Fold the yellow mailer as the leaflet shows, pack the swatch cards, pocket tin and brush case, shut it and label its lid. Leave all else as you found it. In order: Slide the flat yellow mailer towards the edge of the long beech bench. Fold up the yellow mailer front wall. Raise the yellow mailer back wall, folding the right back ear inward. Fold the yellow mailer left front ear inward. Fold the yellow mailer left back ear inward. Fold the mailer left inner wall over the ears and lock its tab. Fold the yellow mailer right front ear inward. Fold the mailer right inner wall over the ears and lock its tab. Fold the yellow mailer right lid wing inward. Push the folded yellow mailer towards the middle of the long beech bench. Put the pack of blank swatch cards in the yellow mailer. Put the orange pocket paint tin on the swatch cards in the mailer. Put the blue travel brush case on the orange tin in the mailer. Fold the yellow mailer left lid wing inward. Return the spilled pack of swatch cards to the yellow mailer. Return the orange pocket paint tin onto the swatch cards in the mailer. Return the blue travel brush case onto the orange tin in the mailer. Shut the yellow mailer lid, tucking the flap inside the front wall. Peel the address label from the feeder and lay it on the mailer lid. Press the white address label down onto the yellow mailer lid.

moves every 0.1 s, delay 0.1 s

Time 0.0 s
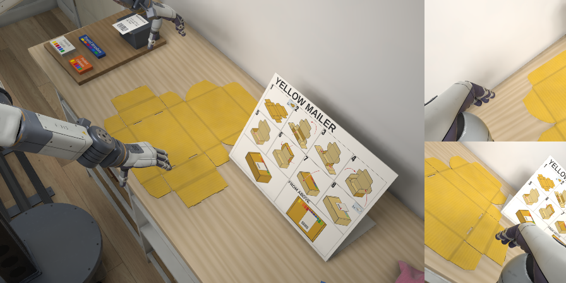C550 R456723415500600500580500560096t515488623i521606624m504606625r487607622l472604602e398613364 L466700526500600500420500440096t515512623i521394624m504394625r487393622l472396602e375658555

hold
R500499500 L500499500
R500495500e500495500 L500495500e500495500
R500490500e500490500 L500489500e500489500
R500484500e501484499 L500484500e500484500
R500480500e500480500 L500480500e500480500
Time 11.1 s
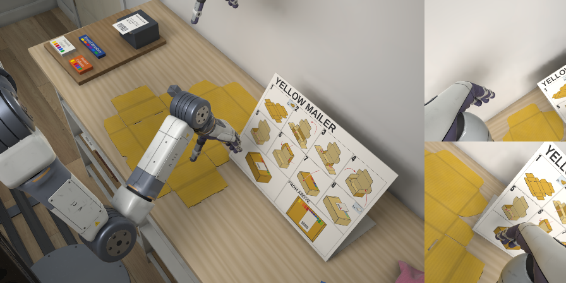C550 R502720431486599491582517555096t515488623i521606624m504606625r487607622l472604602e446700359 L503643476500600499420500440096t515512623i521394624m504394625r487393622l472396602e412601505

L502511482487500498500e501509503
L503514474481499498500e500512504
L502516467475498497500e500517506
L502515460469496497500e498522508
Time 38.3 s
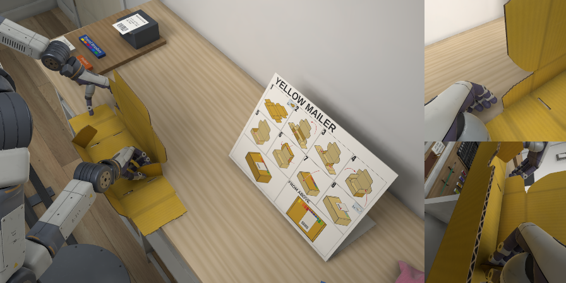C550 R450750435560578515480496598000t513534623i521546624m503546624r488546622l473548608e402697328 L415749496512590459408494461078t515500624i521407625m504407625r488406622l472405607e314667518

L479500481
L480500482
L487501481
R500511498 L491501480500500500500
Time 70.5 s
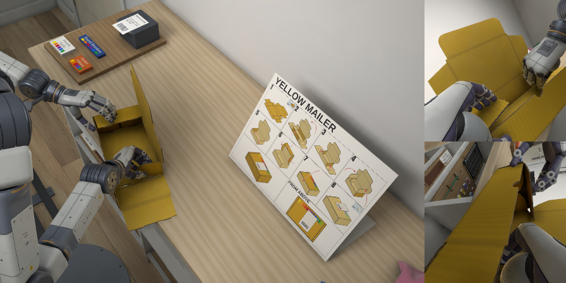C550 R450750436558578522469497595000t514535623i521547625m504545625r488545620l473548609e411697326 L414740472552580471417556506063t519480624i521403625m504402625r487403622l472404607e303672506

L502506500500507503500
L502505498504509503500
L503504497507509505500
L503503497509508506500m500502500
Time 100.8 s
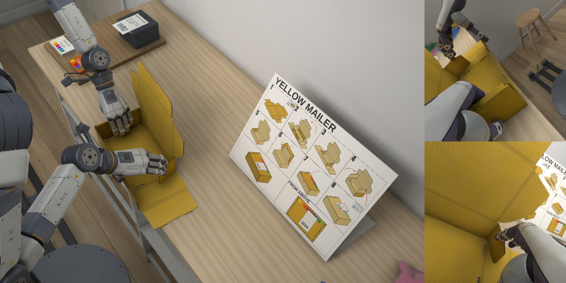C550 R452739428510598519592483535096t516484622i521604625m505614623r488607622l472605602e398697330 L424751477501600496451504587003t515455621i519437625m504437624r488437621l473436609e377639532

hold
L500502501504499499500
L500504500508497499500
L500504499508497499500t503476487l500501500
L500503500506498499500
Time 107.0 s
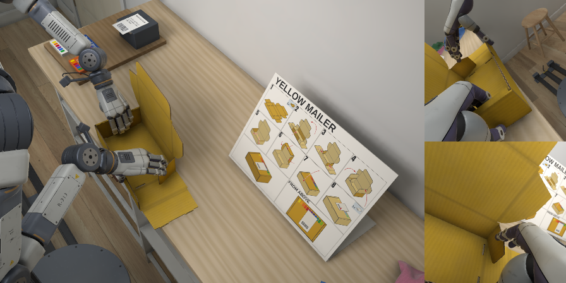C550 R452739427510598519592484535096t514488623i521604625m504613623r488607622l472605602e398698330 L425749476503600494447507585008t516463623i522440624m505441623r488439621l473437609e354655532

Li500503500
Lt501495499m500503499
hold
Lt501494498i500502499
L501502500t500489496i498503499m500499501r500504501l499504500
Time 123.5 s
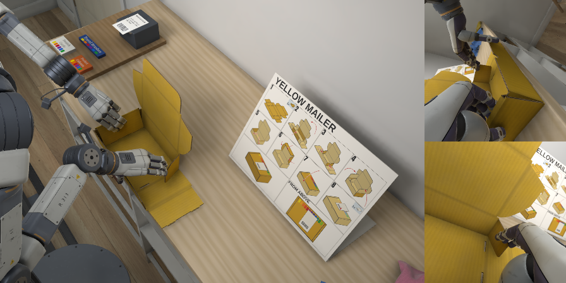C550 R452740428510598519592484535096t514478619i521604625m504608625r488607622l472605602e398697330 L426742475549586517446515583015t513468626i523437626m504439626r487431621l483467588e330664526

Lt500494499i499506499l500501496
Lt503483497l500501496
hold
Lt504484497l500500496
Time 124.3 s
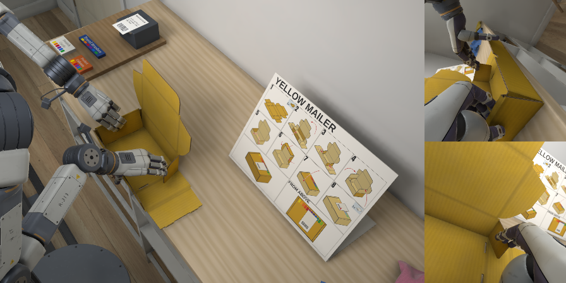C550 R452740428510598519592484535096t513475617i521604625m504608625r488607622l472605602e398697330 L426743475549586517446515583011t513462625i523436626m504438626r487431621l483469578e330664526

Lt507474488l500499496
hold
hold
R503491499497497506500
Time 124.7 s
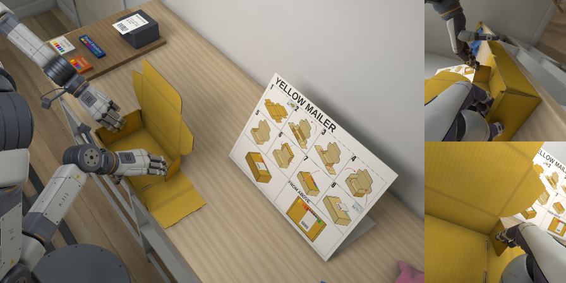C550 R452740428510598519592484535096t513474617i521604625m504608625r488607622l472605602e398697330 L426743475549586516447515583009t515458624i523433627m504435627r487431621l483468574e330663526

R507483499495493511500
R515482502495491513500
R519489505495492511500
R515498505497496507500
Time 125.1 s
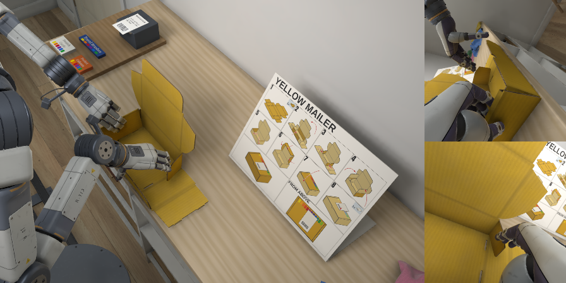C550 R456735428495599513590499544096t513474617i521604625m504608625r488607622l472605602e407699331 L426743475549586516447515583009t515458624i524433627m504435627r487431621l483468573e330663526

R507505503
R500508500500500500500
R496508497501500498500
R495510496502500497500
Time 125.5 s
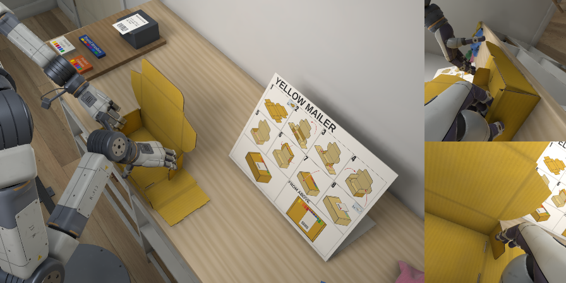C550 R458735429492599512589502546096t513474617i521604625m504609624r488607622l472605602e413701334 L426742475549586516447515583009t516457624i524433627m504435627r487431621l483468573e330663526

R494513496502500495500
R494515496504500492500
R494515497505500490500
R496512498503500493500
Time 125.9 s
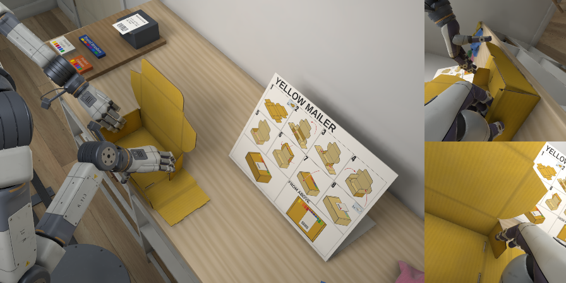C550 R457738428504598518588488546096t513474617i521604625m505614623r488607622l472605602e408698329 L425743475549586516447515583009t516457624i524433627m504435627r487431621l483468573e330663526

hold
R499506500
hold
hold
Lt499507501i501490500m500489500r500495500l499500499
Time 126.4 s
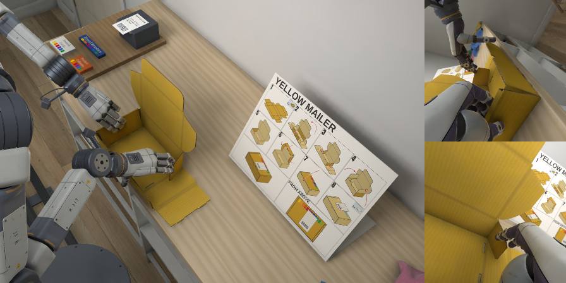C550 R457740427510597520587482545096t513474617i521604625m504614623r488607622l472605602e403697328 L425743475549586516447515583009t516457624i524433627m504435627r487431621l483468573e330663526

Lt498510502i501489500m500490499
Lt498513502i500489500m500490499
Lt498507501i500490499m500495500
Lt500498500i500496500m500500501
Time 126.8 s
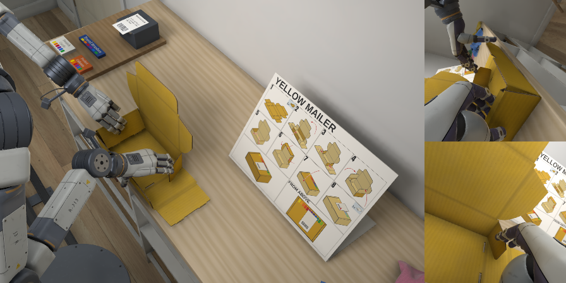C550 R456740427509598520588483545096t513474617i521604625m504611624r488607622l472605602e403697328 L426742475549586517446515583030t514467625i524421627m504425626r487426621l482468572e330663526

Lt501493499i500504500m500502501
Li500510501m500503501
Lt501496499
R500503500500499502500
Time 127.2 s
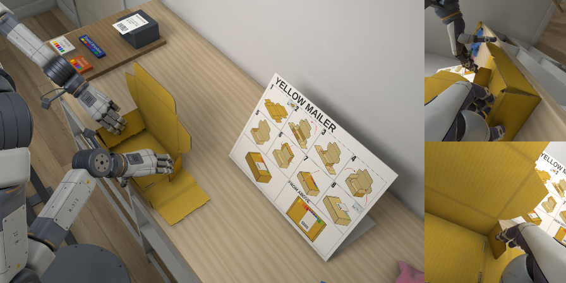C550 R456740427509598520588483545096t513474617i521604625m504610624r488607622l472605602e403697328 L426742475549586516446515583025t514463625i524421628m504426627r487426621l482468572e330664526

R499503500 Lt500496499
Lt500495499
Lt501493498
Lt501491498
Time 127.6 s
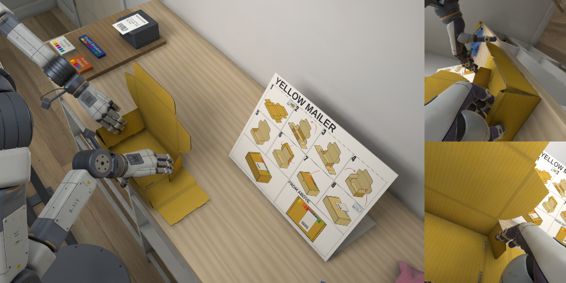C550 R456740427508598520587483546096t513473617i521604625m504610624r488607622l472605602e404697327 L426743475549586517446515583022t514461624i524423628m504426628r487426621l482468572e330664526

Lt501490497
Lt501491497
hold
hold
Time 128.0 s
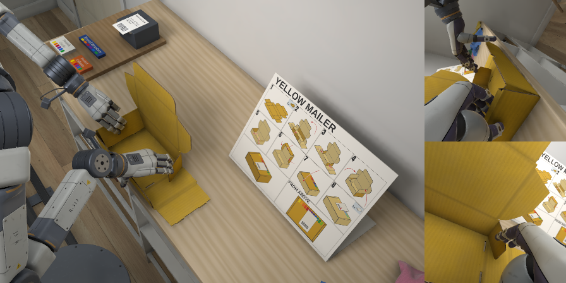C550 R456740427508598520587483546096t513473617i521604625m504610624r488607622l472605602e404697327 L425743475549586517446514583018t514458624i524423628m504426628r487426621l482468572e330663526

hold
hold
Rt501508504
Rt502519508
Rt503522507
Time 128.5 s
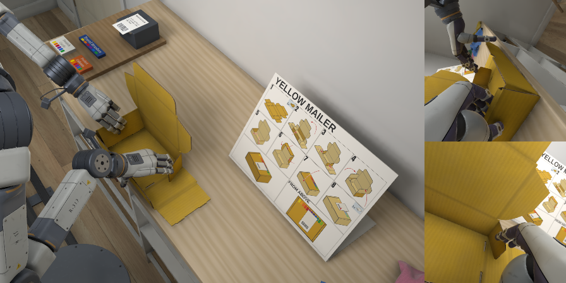C550 R456740427508598520587483546096t513474617i521604625m504610624r488607622l472605602e404697327 L425743475549586517446515583018t515457623i524423628m504426628r487426621l482468572e330663526

Rt503519505
Rt503513501
Rt503513499
Rt503512498
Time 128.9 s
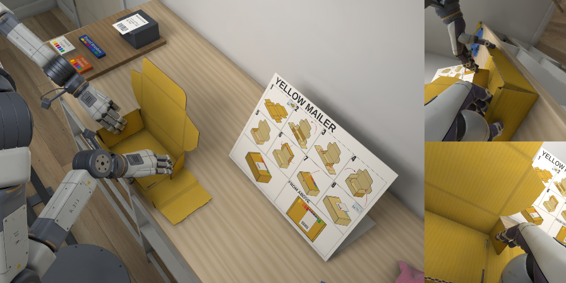C550 R456741427508598520587484546094t516498625i521604625m504609625r488607622l472605602e404697327 L426743475549586516446515583017t515456623i524423628m504426628r487426621l482468572e330664526

Rt503513497
Rt503511498
Rt502505500
Rt501499502
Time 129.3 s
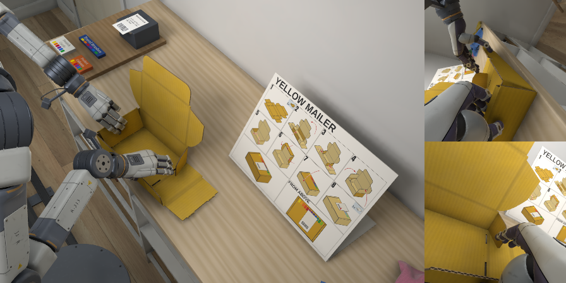C550 R456741427507598520587484546079t519512622i521604625m504608625r488607622l472605602e404697327 L426743475549586517446515583017t515456623i524422628m504426628r487426621l482468572e330664526

Rt500493503
Rt500488503
Rt497484500i501509496m500512497r498515494l496508495
Rt495480498
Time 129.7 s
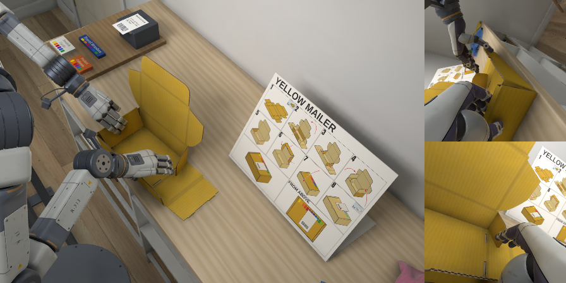C550 R456741427507598520587484546084t520507625i521604625m504608625r488607622l472605602e404697327 L426743475549586517446515583016t515456623i524422628m504426628r487426621l482468572e330664526

Rt494476493m500511497
Rt496479493i501508497m500507499
Rt498485493m500505499r500501499
Rt499492496i501508496
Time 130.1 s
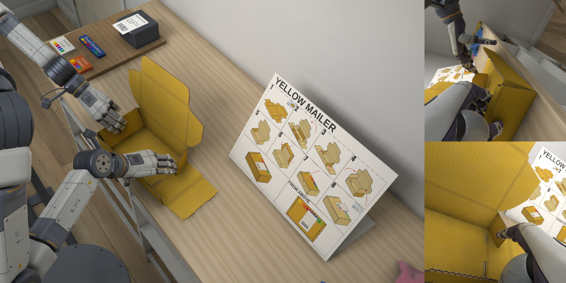C550 R456741427507598520587484546096t514480620i522610622m504622622r486621616l468612597e404697327 L426743475549586517446515583016t515456623i524422628m504426628r487426621l482468572e330664526

Ri500508496
Ri500506497m500501500
hold
hold
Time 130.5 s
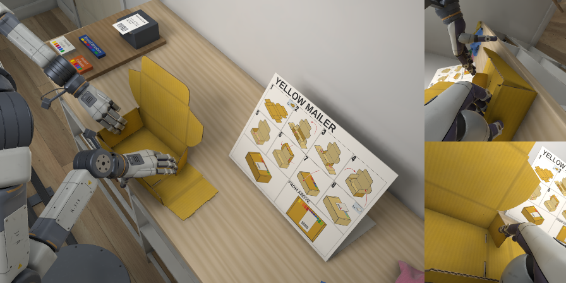C550 R456741427507598520587484546096t513473616i523621617m504625621r486622616l468612597e404697327 L426743475549586517446515583016t515456623i524422628m504426628r487426621l482468572e330664526

R500492500e504500499
R500484500499500501500e507500499
R505481503498497504500e520503502
R510484507496492507500e533506507
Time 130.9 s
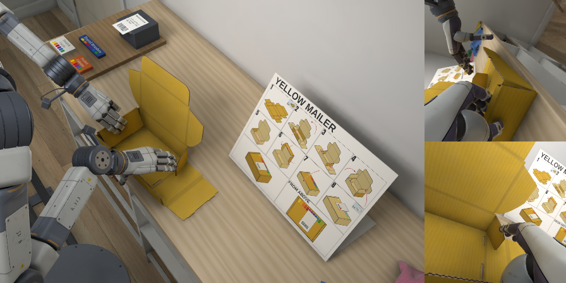C550 R456737427506598519588486546096t513473616i523621617m504625621r486622616l468612597e405697327 L426743475549586517446515583016t515456623i524422628m504426628r487426621l482468572e330664526

R515489511494489509500e545508513
R517494512493488511500
R517501513495491508500
R515506512498495504500
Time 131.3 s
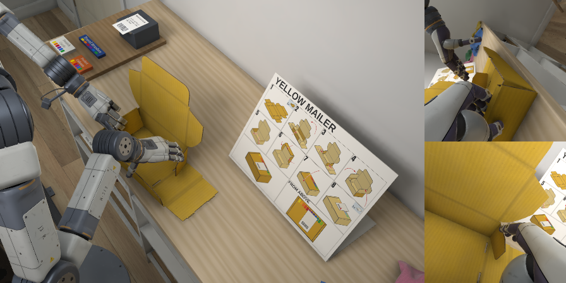C550 R462733431491599511581501559096t513473616i523621617m504625621r486622616l468612597e421700331 L426743475549586517446515583016t515456623i524422628m504426628r487426621l482468572e330664526

R508511507500499500500
R502513502502500497500
R497513498504500495500
R495513495506500493500
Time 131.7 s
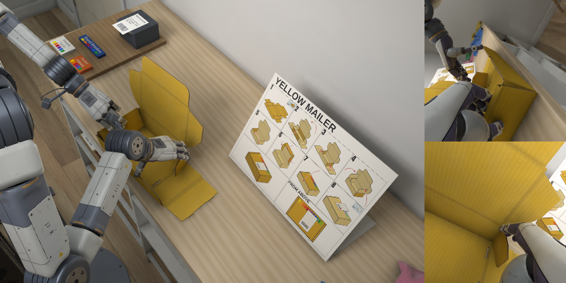C550 R465737434492599511579500561096t513473616i523621617m504626620r486622616l468612597e426700335 L426743475549586517446515583016t515455623i524422628m504426628r487426621l482468572e330664526

R494515494506500493500m500497502
R494515494505500493500t498501500m500493503
R496511496t498502501m500487506
R498507499501500498500m500484506
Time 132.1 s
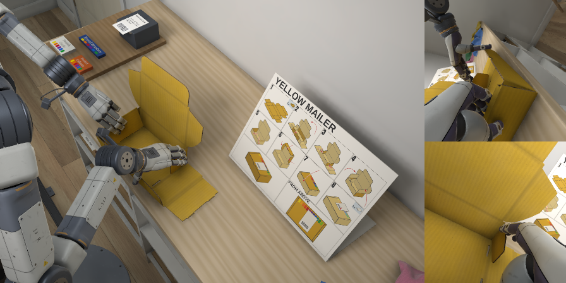C550 R463742432502598519578487561096t513472615i523621617m504625621r486622616l468612597e419698329 L426743475549586517446515583016t515455623i524422628m504426628r487426621l482468572e330664526

Rt500501501
Rm501499501
Rm501511496
hold
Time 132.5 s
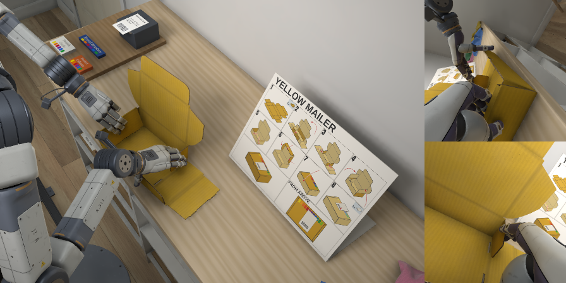C550 R463742432503598519578486561096t512476618i523621617m504616625r486622616l468612597e417698328 L426743475549586517446515583016t515455623i524422628m504426628r487426621l482468572e330664526

Rm500508497 Lt498510503i501487500m500490499r500485500l500500496
Rm500502499 Lt496515503i501482498r500484501
Lt495518503i501482498m500490498r500484500
Lt499504500i501484496m500489498
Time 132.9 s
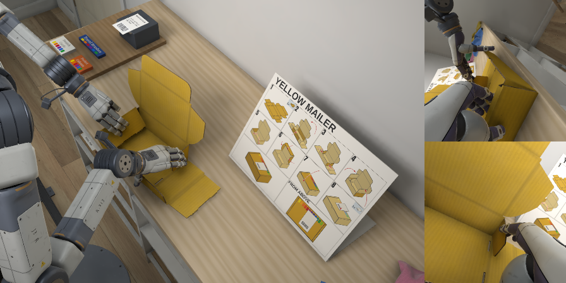C550 R463742432503598519578486561096t512476618i523621617m504625621r486622616l468612597e417698328 L426742475549586516446515583038t513466625i525408627m504418627r487412622l482468569e330664526

Lt501494499i501494499m500491499
Lt502490499i501505502
Lt502493499i501509503
Li501515503
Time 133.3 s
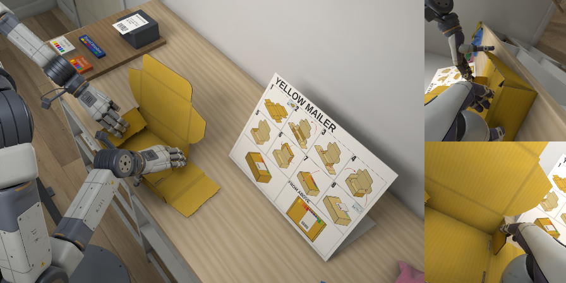C550 R463742432503598520578486561096t512475617i523621617m504625621r486622616l468612597e417698328 L426743475549586516446515583044t513463625i526401626m504408625r487408622l482468569e330664526

Li500512502
Lt501497499i500510501
Lt502493497
hold
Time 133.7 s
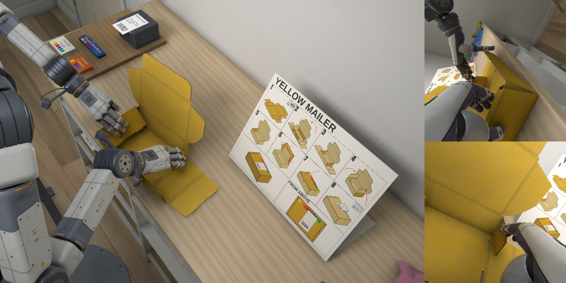C550 R463742432503598519578486561096t512475617i523621617m504625621r486622616l468612597e417698328 L426742475549586516446515583039t514463625i527410628m504408625r487408622l482468569e330664526

Lt501492497
Lt502489496
L500500499500499501500t502487495
L501500499497496506500
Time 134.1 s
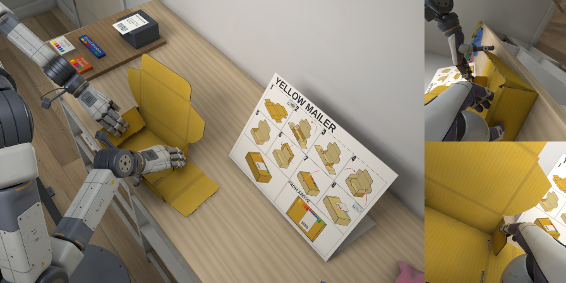C550 R463742432503598519578486561096t512475617i523621617m504625621r486622616l468612597e417698328 L426743475549586516446515583037t515460623i527410628m504408625r487408622l482468569e330664526

L503499499494493511500
L504499500493492514500
L503500499493491515500
Rm499500500 L503501499493491515500
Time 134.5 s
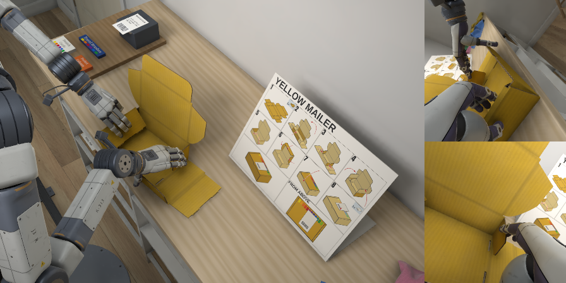C550 R463742432503598519578486561096t512474617i523621617m504625621r486622616l468612597e417698328 L426743475534593513436512576034t515457622i528409628m504408625r487407622l482468569e335662528

L503501499493491514500
L502504500495494509500
Rm501500500 L501508500
L500511500500500501500
